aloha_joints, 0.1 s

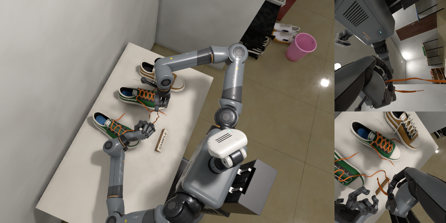R joints 78 92 -74 120 -62 83 -57, 384 -140 264, -24 74 -62, 0 -64 -77, 0, tips 17 39 108, 24 50 110, 6 45 63, -14 43 56. L joints 39 43 -68 95 -11 65 2, 400 -88 210, 9 -99 -7, 86 11 -50, 3, tips 17 -33 107, 25 -61 109, 6 -44 75, -13 -40 67. Torso joints 657. Base. Camera 238 274 1452, 8 -35 -93, -86 -50 11
[0.680, 0.756, -1.181, 1.663, -0.195, 1.134, 0.031, 0.03, 0.017, -0.033, 0.107, 0.025, -0.061, 0.109, 0.006, -0.044, 0.075, -0.013, -0.040, 0.067, 1.366, 1.608, -1.293, 2.099, -1.075, 1.447, -0.996, 0.00, 0.017, 0.039, 0.108, 0.024, 0.050, 0.110, 0.006, 0.045, 0.063, -0.014, 0.043, 0.056, 0.657, 0.000, 0.000, 0.000]

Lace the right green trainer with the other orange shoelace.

[0.680, 0.755, -1.181, 1.663, -0.195, 1.134, 0.031, 0.04, 0.017, -0.032, 0.108, 0.025, -0.061, 0.109, 0.006, -0.044, 0.075, -0.013, -0.040, 0.066, 1.366, 1.608, -1.293, 2.099, -1.075, 1.447, -0.996, 0.00, 0.019, 0.046, 0.104, 0.024, 0.044, 0.105, 0.006, 0.045, 0.063, -0.013, 0.043, 0.056, 0.657, 0.000, 0.000, 0.000]
